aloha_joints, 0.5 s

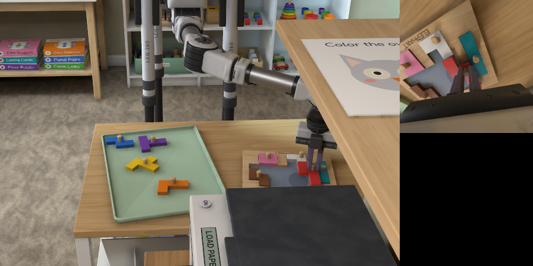R joints -4 93 -98 66 -84 84 -95, 755 383 51, 0 1 -100, 26 96 1, 12. Torso joints 574. Base. Camera 2071 99 903, -87 -2 -50, -3 100 1
[-0.065, 1.624, -1.709, 1.160, -1.466, 1.460, -1.658, 0.11, 0.574, 0.000, 0.000, 0.000]

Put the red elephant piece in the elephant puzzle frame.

[-0.069, 1.614, -1.715, 1.155, -1.472, 1.450, -1.659, 0.00, 0.574, 0.000, 0.000, 0.000]
